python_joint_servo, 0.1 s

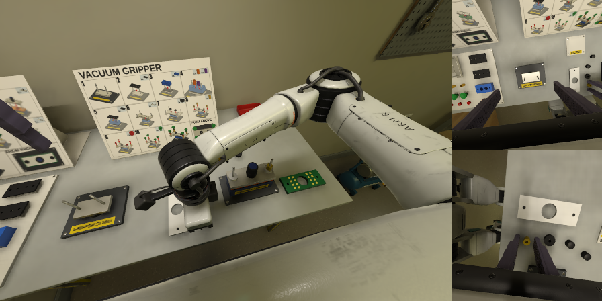R joints 86 10 -97 118 -97 85 18, 283 11 837, 0 -1 -100, 100 -1 0, 34. L joints 126 63 -99 103 112 -109 43, 401 331 1083, 0 0 -100, 0 -100 0, 128. Torso joints 323. Base. Head -14 51. Camera 144 -19 1286, 61 -15 -78, -24 -97 0
right.servo_j([1.502, 0.183, -1.692, 2.061, -1.691, 1.490, 0.322])
right.gripper.move(0.034)
left.servo_j([2.202, 1.095, -1.728, 1.798, 1.951, -1.897, 0.743])
left.gripper.move(0.128)
torso.move(0.323)
base.move(0.000, 0.000, 0.000)
head.move(-0.247, 0.890)

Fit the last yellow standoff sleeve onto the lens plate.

right.servo_j([1.497, 0.183, -1.697, 2.061, -1.699, 1.485, 0.322])
head.move(-0.247, 0.887)
